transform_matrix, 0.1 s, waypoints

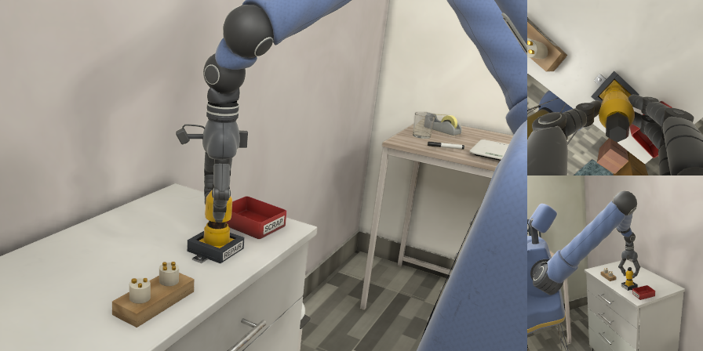R 659 -5 102, 1 0 -100, 77 -64 1, 41, tips 0 -32 176, 15 31 178, -15 33 178. Base. Camera -102 736 553, 62 -71 -34, -74 -67 7
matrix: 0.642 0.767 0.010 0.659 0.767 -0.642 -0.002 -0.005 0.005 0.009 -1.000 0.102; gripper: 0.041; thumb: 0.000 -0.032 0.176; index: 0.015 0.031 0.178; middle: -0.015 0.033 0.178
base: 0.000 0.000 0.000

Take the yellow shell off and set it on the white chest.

matrix: 0.651 0.759 0.007 0.661 0.759 -0.651 -0.010 -0.004 -0.003 0.012 -1.000 0.113; gripper: 0.027; thumb: 0.000 -0.004 0.165; index: 0.015 0.007 0.171; middle: -0.015 0.009 0.171
base: 0.000 0.001 0.000
